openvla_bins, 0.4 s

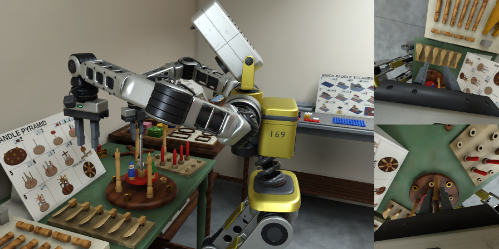R -198 48 1408, -2 96 29, 84 -15 53, 18. L -270 48 968, -2 96 29, -92 -13 36, 36. Base. Camera 642, 2 -96 -29

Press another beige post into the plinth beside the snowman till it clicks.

121 147 104 128 128 128 0 128 128 128 128 128 128 83 128 128 128
